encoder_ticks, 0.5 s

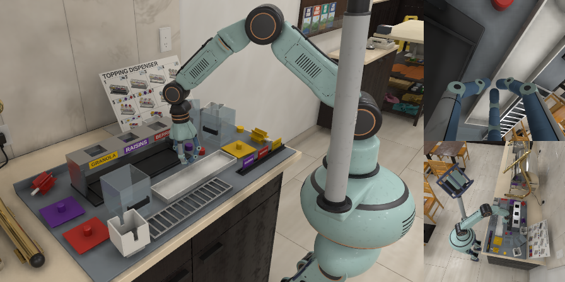R joints -30 40 91 2 52 -153, 432 274 55, -16 0 -99, -99 -2 16, 11, tips 0 -16 145, 10 6 144, -10 6 144. Torso joints 310. Base. Camera -332 950 698, 60 -63 -49, -72 -69 1
1710,2508,3088,2075,2638,310,11,0,-16,145,10,6,144,-10,6,144,310,0,0,2048

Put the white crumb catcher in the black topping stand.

1710,2508,3088,2075,2638,311,22,0,-19,147,17,9,147,-17,9,147,310,0,0,2048
